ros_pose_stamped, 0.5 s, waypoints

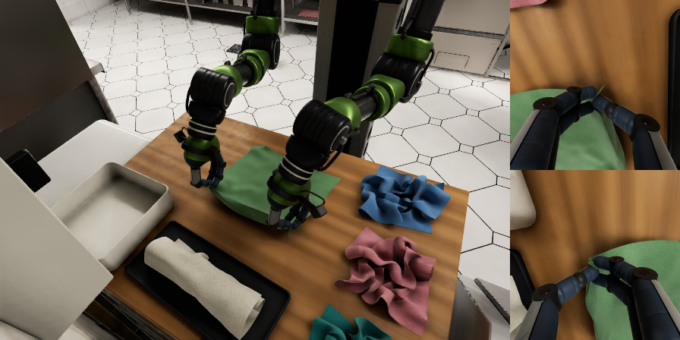R 605 -126 45, -1 0 -100, -100 8 1, 0, tips 0 -4 141, 12 7 144, -12 2 143. L 625 97 45, 0 1 -100, 91 -42 -1, 0, tips 0 6 142, 12 -6 144, -12 -7 144. Base. Camera 960 251 600, -57 -39 -72, -50 87 -7
right_pose: {position: {x: 0.6051, y: -0.1258, z: 0.0450}, orientation: {x: 0.678, y: -0.735, z: -0.002, w: 0.002}}
right_gripper: {position: 0.0000}
right_thumb: {thumb_x: 0.0000, thumb_y: -0.0036, thumb_z: 0.1409}
right_index: {index_x: 0.0115, index_y: 0.0070, index_z: 0.1442}
right_middle: {middle_x: -0.0115, middle_y: 0.0016, middle_z: 0.1426}
left_pose: {position: {x: 0.6251, y: 0.0967, z: 0.0454}, orientation: {x: -0.844, y: -0.537, z: 0.000, w: 0.003}}
left_gripper: {position: 0.0000}
left_thumb: {thumb_x: 0.0000, thumb_y: 0.0057, thumb_z: 0.1416}
left_index: {index_x: 0.0115, index_y: -0.0063, index_z: 0.1443}
left_middle: {middle_x: -0.0115, middle_y: -0.0071, middle_z: 0.1441}
base: {forward: 0.0000, left: 0.0000, turn_left: 0.000}

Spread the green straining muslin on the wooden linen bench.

right_pose: {position: {x: 0.6498, y: -0.1218, z: 0.0489}, orientation: {x: 0.696, y: -0.718, z: 0.019, w: -0.018}}
right_thumb: {thumb_x: 0.0000, thumb_y: 0.0124, thumb_z: 0.1313}
right_index: {index_x: 0.0115, index_y: -0.0089, index_z: 0.1368}
right_middle: {middle_x: -0.0115, middle_y: -0.0086, middle_z: 0.1374}
left_pose: {position: {x: 0.6558, y: 0.1024, z: 0.0496}, orientation: {x: -0.843, y: -0.537, z: -0.020, w: -0.016}}
left_thumb: {thumb_x: 0.0000, thumb_y: -0.0117, thumb_z: 0.1318}
left_index: {index_x: 0.0115, index_y: 0.0080, index_z: 0.1371}
left_middle: {middle_x: -0.0115, middle_y: 0.0078, middle_z: 0.1371}
base: {forward: 0.0001, left: -0.0001, turn_left: 0.000}
